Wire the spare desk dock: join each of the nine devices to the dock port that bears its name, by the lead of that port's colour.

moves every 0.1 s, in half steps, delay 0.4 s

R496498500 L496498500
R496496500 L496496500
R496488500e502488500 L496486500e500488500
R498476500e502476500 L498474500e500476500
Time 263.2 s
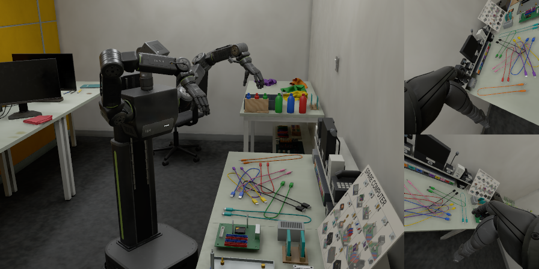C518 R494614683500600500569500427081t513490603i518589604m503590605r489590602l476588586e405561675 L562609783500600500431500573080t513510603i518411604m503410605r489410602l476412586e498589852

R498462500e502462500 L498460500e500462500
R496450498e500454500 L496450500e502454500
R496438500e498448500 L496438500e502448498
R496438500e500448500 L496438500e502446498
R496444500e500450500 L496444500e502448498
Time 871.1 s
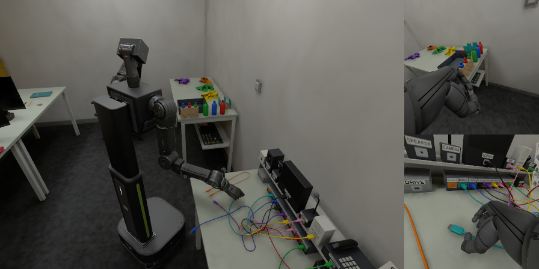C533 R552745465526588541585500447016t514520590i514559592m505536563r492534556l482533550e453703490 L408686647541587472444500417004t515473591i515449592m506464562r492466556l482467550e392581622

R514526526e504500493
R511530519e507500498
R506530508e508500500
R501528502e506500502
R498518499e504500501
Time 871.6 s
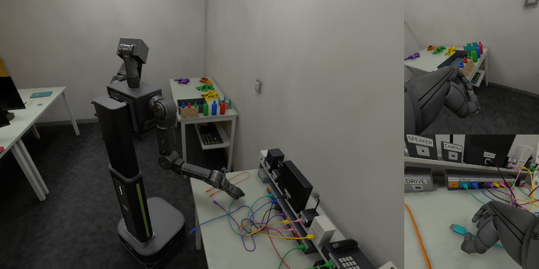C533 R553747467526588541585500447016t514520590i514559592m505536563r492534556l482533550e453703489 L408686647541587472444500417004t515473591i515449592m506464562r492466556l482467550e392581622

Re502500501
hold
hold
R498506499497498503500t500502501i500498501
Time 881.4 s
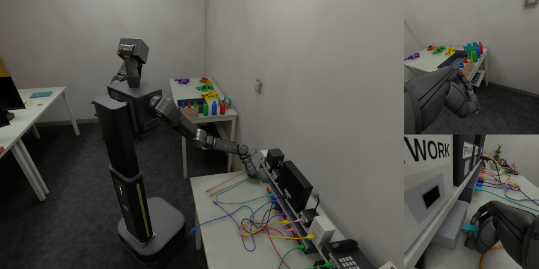C533 R590747502549587504505501400008t512525590i515553592m505538552r492536547l481535543e495686521 L408686647541587472444500417004t515473591i515449592m506464562r492466556l482467550e392581622

R494500498500498500500t502501500i500499500m500500505l500500503
R488504497499492502500m500499504l500500503
R483508494499488504500m500499504r500500502
R479510493498484506500
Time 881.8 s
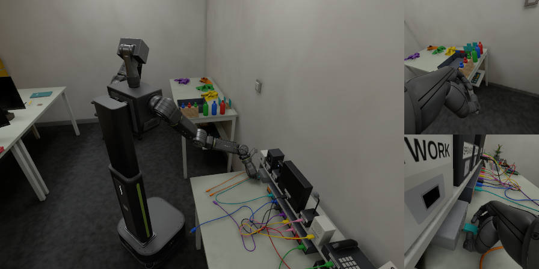C533 R590747501549587504505501400011t513523590i515556591m505538556r492535549l481534545e495686521 L408686647541587472444500417004t515473591i515449592m506464562r492466556l482467550e392581622

R479510493497482505500r500500502l501500501
R481508493497484503500
R485506494497488503500r500500502
Rl500499501
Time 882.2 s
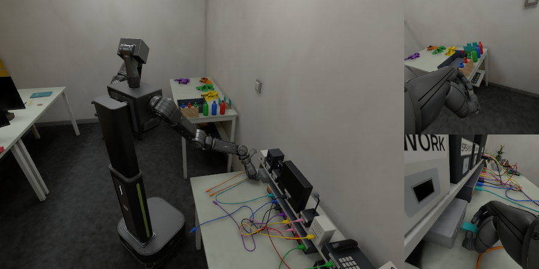C533 R588748501548588506510501401009t514524590i515555592m505537562r492534553l481533549e491689521 L408686647541587472444500417004t515473591i515449592m506464562r492466556l482467550e392581622

hold
hold
R498498499
R496498501
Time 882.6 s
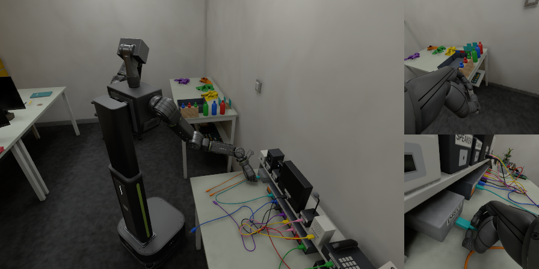C533 R585750500545589508519500402009t514524590i515555592m505537562r492534555l482533549e488691521 L408686647541587472444500417004t515473591i515449592m506464562r492466556l482467550e392581622

hold
hold
R498498499
hold
hold
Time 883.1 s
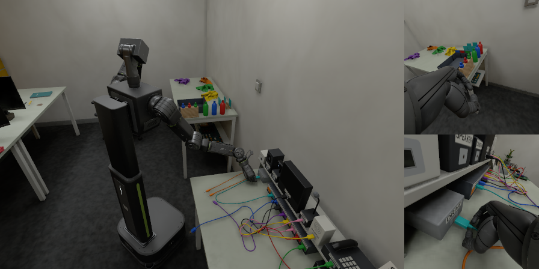C533 R585750500544589508520499402009t514524590i515555592m505537562r492534556l482532550e487691521 L408686647541587472444500417004t515473591i515449592m506464562r492466556l482467550e392581622

Rt500504500i500495500
hold
Rt500504500i501495500
Ri501495500
hold
Rt500501500i500498500
Rt500503500
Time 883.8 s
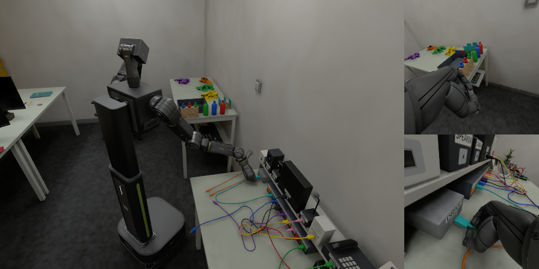C533 R585750500544589508520499402004t514527590i515551592m505537562r492534556l482532550e487691521 L408686647541587472444500417004t515473591i515449592m506464562r492466556l482467550e392581622

hold
Rt501503498i501495497m500500499r500500499l500500499
Rt501509495i502489494m500500497r500500497l501500498
R501496498t501510494i502488493
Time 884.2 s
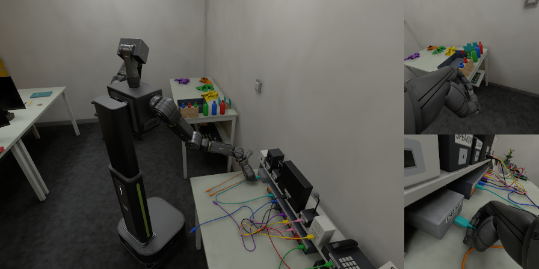C533 R585750500544589508520499402000t515529590i516547592m505537562r492534556l482532550e487691521 L408686647541587472444500417004t515473591i515449592m506464562r492466556l482467550e392581622

R505492497500498500500t501509496i502490495m500500497l501501498
R509492498t501508496m500500497r500500498l501500498
R514492502t501507497i501492496r500500498
R517496505501498498500t501506497m500500497r500500498l500500498
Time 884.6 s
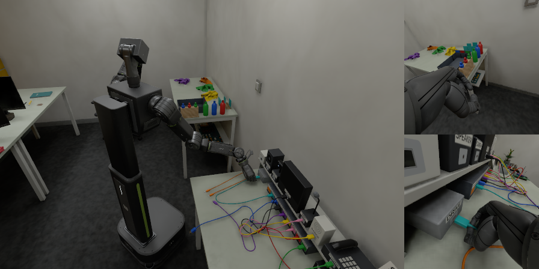C533 R585750500544589508520499402000t515532589i516545591m505537560r492534554l482533549e487691521 L408686647541587472444500417004t515473591i515449592m506464562r492466556l482467550e392581622

R521496506t501504499i501493497r500500498l500500498
R521498507t500503499i498495497m500500498r500500498
R518494511i498496498m500500498r500500498l500500498
Rt501503500m500501498l500501499
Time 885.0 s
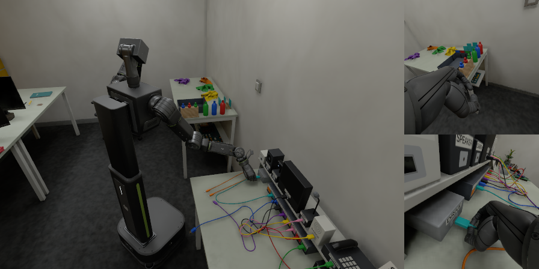C533 R586749500544589509520499402000t514532589i517545591m505537557r492534552l483533547e489690521 L407686646541587472444500417004t515473591i515449592m506464562r492466556l482467550e392581622

R516500502i501495498r500501499l500501499
R511500499t502503499
R503500497r499501499l500501499
R499498498
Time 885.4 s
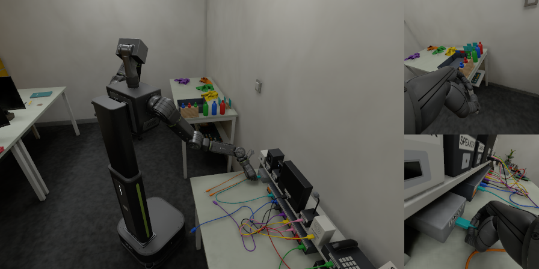C533 R587749501545589509520499402000t513532589i516545591m505537554r492534549l482533544e490690521 L407686647541587472444500417004t515473591i515449592m506464562r492466556l482467550e392581622

R499498498t501502499r500501499
Ri501496498r500501500
Rm500500501l500500501
Rt501502500r500500501
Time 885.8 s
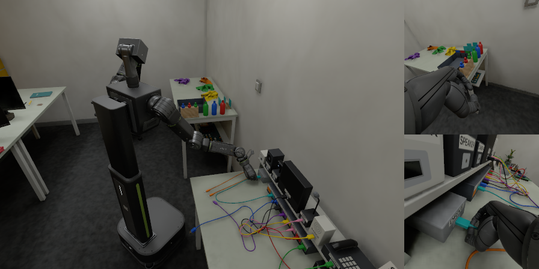C533 R586749500545589509521499402000t514531589i516545591m505538553r492535548l482534544e489690521 L407686647541587472444500417004t515473591i515449592m506464562r492466556l482467550e392581622

Ri500497499m500500502
Rt500501500i500498499r500500501l500500501
R500498500t500498500i499503500m500500502r500500502
Rt500493502i499509500m500498504r500499503l501498503
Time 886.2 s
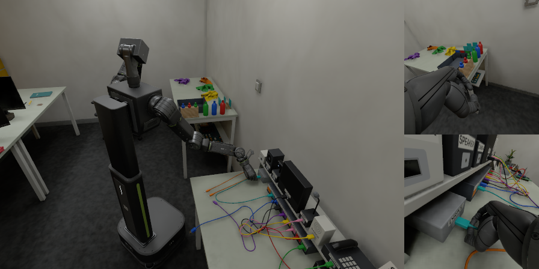C533 R586749500545589509521500402000t514531589i516545591m505538554r492535548l482535544e488691521 L408686647541587472444500417004t515473591i515449592m506464562r492466556l482467550e392581622

R500498500t500492501i499511500m500499504r500497504l500499503
Ri499510500m500500502r500498503
R498498499i499504500m500500504r500499503l500500501
Rl500500501
Rm500500503l500500501
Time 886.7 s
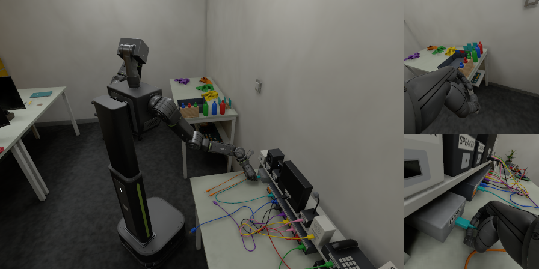C533 R586749500545589509521499402007t514525591i515553592m506536558r492534552l482533547e488691521 L408686647541587472444500417004t515473591i515449592m506464562r492466556l482467550e392581622

Rr500501501l500500501
R496500499l501499502
hold
hold
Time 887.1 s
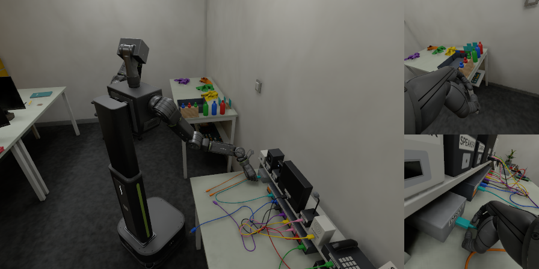C533 R586749500545589509521499402012t514522591i514557592m506536562r492533555l482533548e488691521 L408686647541587472444500417004t515473591i515449592m506464562r492466556l482467550e392581622

R495490497
R487478495
R475466492502494501500
R462460486499486502500
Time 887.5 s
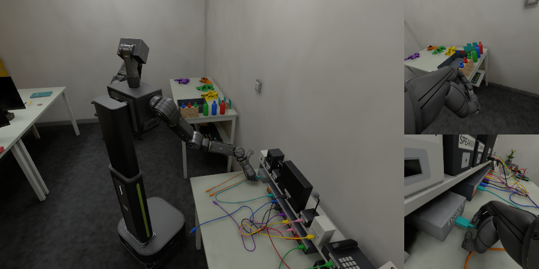C533 R586749501545589509521499402012t514522591i514557592m505536562r492534555l482532550e488691521 L408686647541587472444500417004t515473591i515449592m506464562r492466556l482467550e392581622

R447452474499476502500e427534487
R428442465499464502500e405548444
R417438460499452502500e392556398
R415442461499442502500e393546361
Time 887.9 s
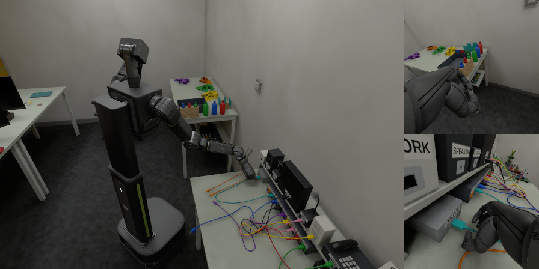C533 R581743499544589512526500403012t514522591i514557592m505536562r492534555l482532550e483693523 L408686647541587472444500417004t515473591i515449592m506464562r492466556l482467550e392581622

R426458466500434500500e408530336
R441476474500430500500e429508335
R450492479501430502500
R456498480501430502500
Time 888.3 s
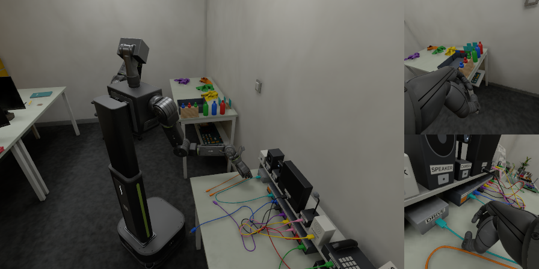C533 R567733492538590522553499415012t514522591i514557592m505536562r492534555l482532550e465701509 L408686647541587472444500417004t515473591i515449592m506464562r492466556l482467550e392581622

R456500478502432501500
R458500477502432501500
R458500477502432501500
R459500475502432501500
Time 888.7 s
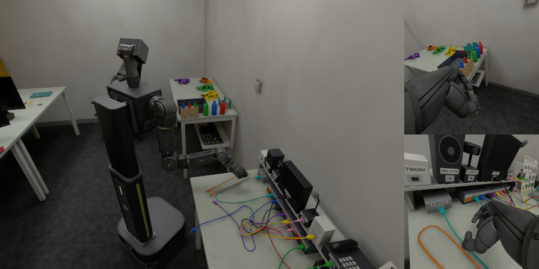C533 R559731489526590534580500440012t514522591i514557592m505536562r492534555l482532550e454701482 L408686647541587472444500417004t515473591i515449592m506464562r492466556l482467550e392581622

R458500477502432501500
R458500477502432501500
R460500479502432501500
R460500477500432500500
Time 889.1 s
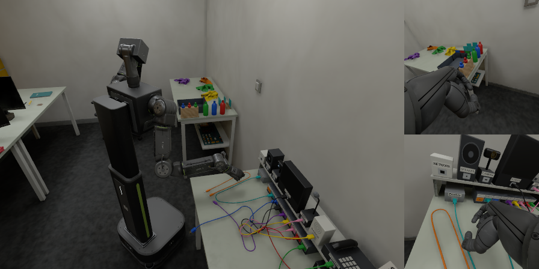C533 R551731486510590542598500478012t514522591i514557592m505536562r492534555l482532550e450692458 L408686646541587472444500417004t515473591i515449592m506464562r492466556l482467550e392581622

R460500477500434500500
R460498479500434500500
R459498481502432501500
R459498481502432501500
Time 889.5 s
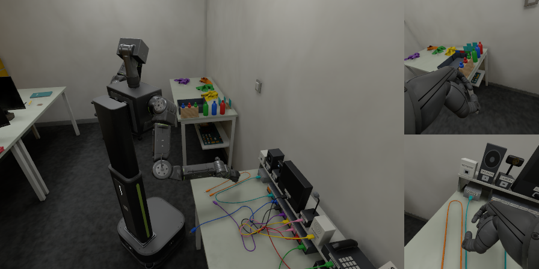C533 R542731482489590542597500526012t514522591i514557592m505536562r492534555l482532550e453679441 L408686646541587472444500417004t515473591i515449592m506464562r492466556l482467550e392581622

R462500486500432500500
R465502491500432500500e548480490
R470506496499432502500e558478492
R473508501499432502500e566470492
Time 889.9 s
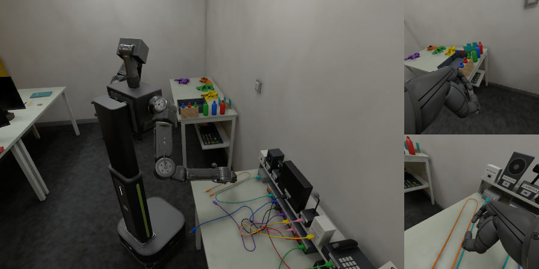C533 R535731479475590536581500558012t514522591i514557592m505536562r492534555l482532550e458674437 L408686646541587472444500417004t515473591i515449592m506464562r492466556l482467550e392581622

R474508504500434500500e572462492
R474508506500434500500e576452493
R474508506500434500500e579450498
R474508506500432500500e581450505
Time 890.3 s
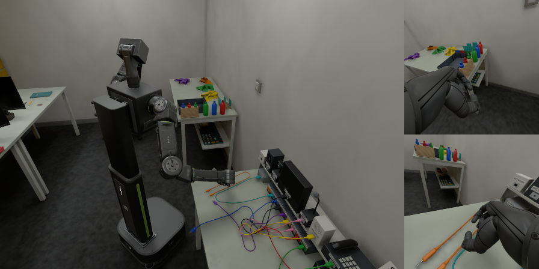C533 R529732478462590522550500587012t514522591i514557592m505536562r492534555l482532550e468670436 L408686646541587472444500417004t515473591i515449592m506464562r492466556l482467550e392581622

R474508506500432500500e581454513
R473508508498434499500e580454519
R473508508498434499500e578454524
R471508507500434500500e575456530
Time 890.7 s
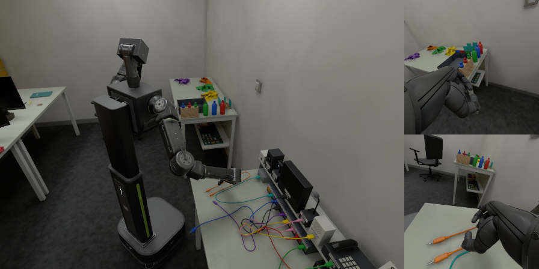C533 R524734479457590503505500600012t514522591i514557592m505536562r492534555l482532550e481661435 L408686646541587472444500417004t515473591i515449592m506464562r492466556l482467550e392581622

R472514505500438500500e570464535
R472522505500444500500e562478539
R477532502500458500500e541494533
R482542499500476500500e522516528
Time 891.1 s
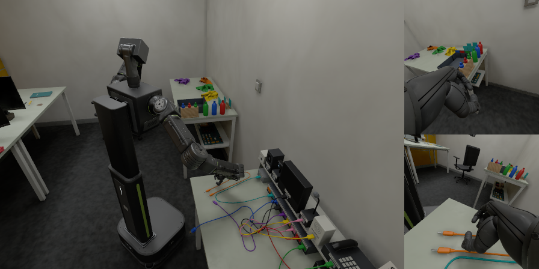C533 R520736479459590486469500595012t514522591i514557592m505536562r492534555l482532550e495653439 L408686646541587472444500417004t515473591i515449592m506464562r492466556l482467550e392581622

R486538498500490500500e508524518
R492524498e501518511
hold
R498500499
